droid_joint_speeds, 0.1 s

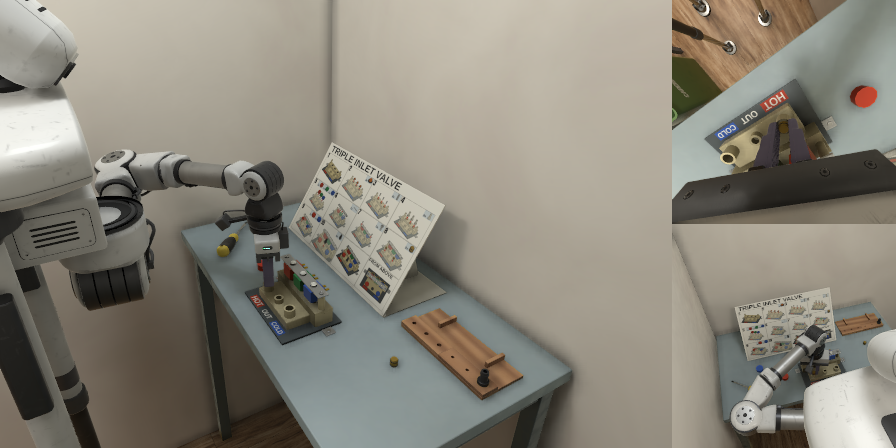R joints -82 93 76 140 77 96 141, 535 62 56, 0 0 -100, 34 94 0, 14. Torso joints 544. Base. Camera 208 -750 646, 46 75 -47, 86 -51 1

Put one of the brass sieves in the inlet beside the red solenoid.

[-0.01, 0.00, -0.02, 0.01, 0.00, 0.00, -0.01, 0.78, 0.005, 0.000, 0.000, 0.00]
